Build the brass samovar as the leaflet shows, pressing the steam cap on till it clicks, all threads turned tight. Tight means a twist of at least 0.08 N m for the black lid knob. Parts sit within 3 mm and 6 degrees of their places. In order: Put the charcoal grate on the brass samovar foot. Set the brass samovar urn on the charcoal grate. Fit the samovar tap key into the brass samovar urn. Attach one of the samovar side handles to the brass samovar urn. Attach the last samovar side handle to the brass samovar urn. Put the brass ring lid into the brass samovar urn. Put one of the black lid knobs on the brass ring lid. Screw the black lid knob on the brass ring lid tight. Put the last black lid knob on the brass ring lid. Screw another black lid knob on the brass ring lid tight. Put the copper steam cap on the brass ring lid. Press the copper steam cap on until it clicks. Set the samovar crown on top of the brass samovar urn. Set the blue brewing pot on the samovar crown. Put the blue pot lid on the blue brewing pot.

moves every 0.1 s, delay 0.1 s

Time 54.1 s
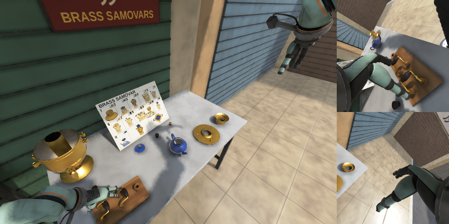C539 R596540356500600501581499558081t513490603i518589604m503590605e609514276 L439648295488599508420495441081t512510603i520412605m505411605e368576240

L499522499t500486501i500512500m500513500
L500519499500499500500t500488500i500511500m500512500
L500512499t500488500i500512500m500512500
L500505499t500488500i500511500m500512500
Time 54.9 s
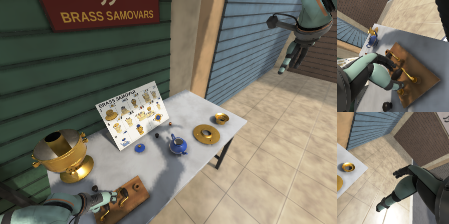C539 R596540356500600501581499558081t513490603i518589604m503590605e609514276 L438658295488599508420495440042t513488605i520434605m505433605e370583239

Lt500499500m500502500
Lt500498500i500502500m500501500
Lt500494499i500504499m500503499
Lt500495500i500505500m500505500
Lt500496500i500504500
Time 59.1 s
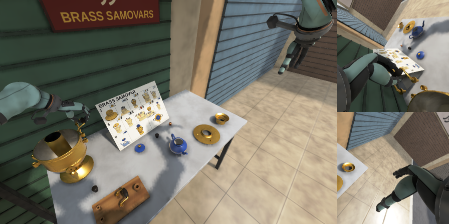C539 R596540356500600501581499558081t513490603i518589604m503590605e609514276 L406601360496599513424506435014t513474604i521448605m505448605e378559268

L498526501501499501500
L500511498
L500502498
hold
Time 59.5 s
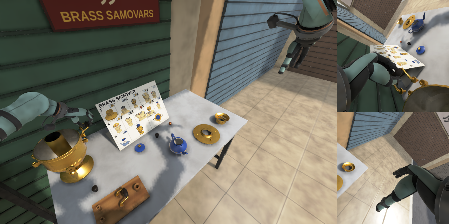C539 R596540356500600501581499558081t513490603i518589604m503590605e610514275 L404611363496599515425506435014t513474604i521448605m505448605e381565270

hold
Lt503485495i498509497
hold
hold
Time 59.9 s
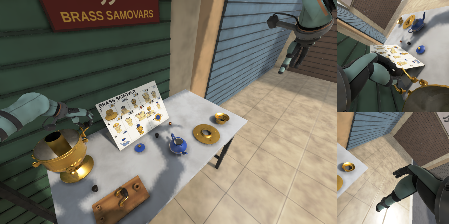C539 R596540356500600501581499558081t513490603i518589604m503590605e609514276 L404611363495599515425506434014t513474604i521448605m505448605e381565271

hold
hold
hold
L501498498
hold
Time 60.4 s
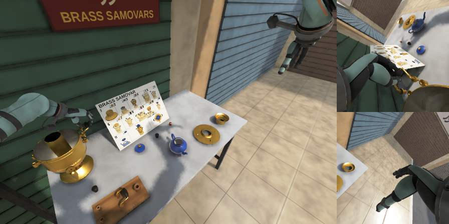C539 R596540356500600501581499558081t513490603i518589604m503590605e609514276 L404611363495599515425506434014t514474604i520448605m505448605e381565271

hold
hold
L500502499499500502500
L500506500499500504500
L500506499e502498503
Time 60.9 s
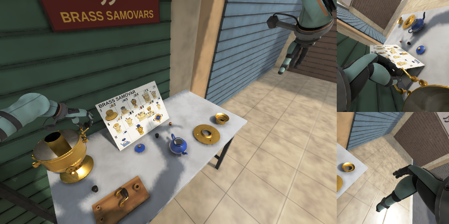C539 R596539356500600501581499558081t513490603i518589604m503590605e610514276 L404612363494599514425505434014t514474604i520448605m505448605e381565271

L500505498e501499501
L499504497e501503501
L498503497
L499501497t501484495m500506498
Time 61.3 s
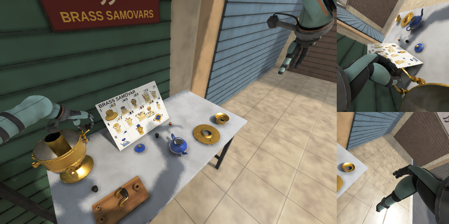C539 R596539356500600501581499558081t513490603i518589604m503590605e609514276 L404615363492599514425503434014t513474604i520448605m505448605e381565271

hold
hold
hold
L500498499
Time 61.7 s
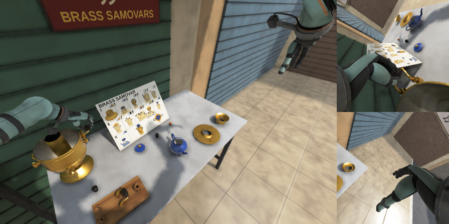C539 R596539356500600501581499558081t513490603i518589604m503590605e610514276 L404616362492599514425503434014t513474604i520448605m505448605e381565270

hold
hold
L501502499
L501505499
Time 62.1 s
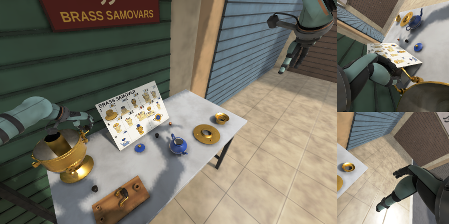C539 R596539356500600501581499558081t513490603i518589604m503590605e609514276 L403616362492599514425503434014t513474604i520448605m505448605e381565270

L500506499
L500505499
L500503498
hold
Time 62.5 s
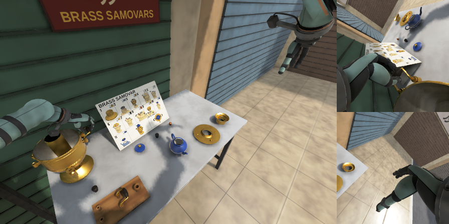C539 R596539356500600501581499558081t513490603i518589604m503590605e609514276 L404619362492599514425503434014t513474604i520448605m505448605e381567271

hold
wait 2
L500499499t501492498i499505499m500503499
Lt500501500i500501500m500501500
Li500499500m500499500
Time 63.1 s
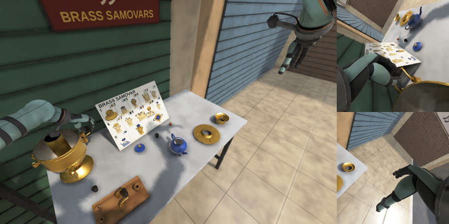C539 R596539356500600501581499558081t513490603i518589604m503590605e609514276 L403619362492599514425503434014t513474604i520448605m505447605e381567271

Lt500502500i500499500m500499500
Lt500502500i500498500m500498500
Lt500503500i500498500m500497500
Lt500505500i500493499m500494499
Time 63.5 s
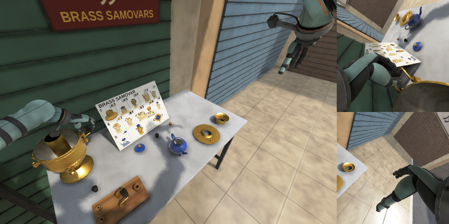C539 R596539356500600501581499558081t513490603i518589604m503590605e609514276 L404619362492599514425503434018t513476604i520445606m505445605e381567271

Lt500505500i500494500m500495500
Li500496500
hold
hold
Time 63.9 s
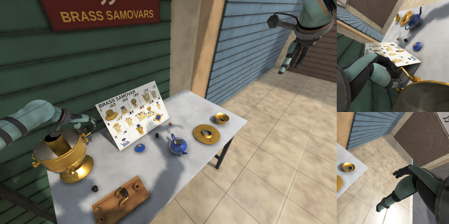C539 R596539356500600501581499558081t513490603i518589604m503590605e609514276 L403619362492599514425503434030t513482604i520439606m505440605e381567271

hold
L500485499t500503500i500498500m500497500
L502474496
L512476483498504499500t500502500
L523484469496509499500
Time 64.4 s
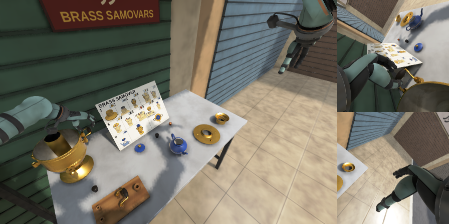C539 R596539356500600501581499558081t513490603i518589604m503590605e610514275 L404614362492599514425503434033t512484604i520438606m505438605e380565270

L529495461495512498500
L531505458494514498500
L531510458493515498500
L532512458493516498500
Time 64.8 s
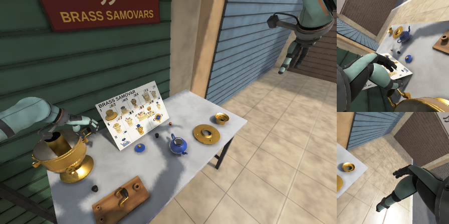C539 R596539356500600501581499558081t513490603i518589604m503590605e609514276 L415612347495600509415500447035t512484604i520437606m505437605e375562263

L532512458493517498500e498502496
L533513457492517499500
L533513457492515499500
L532513458493514499500
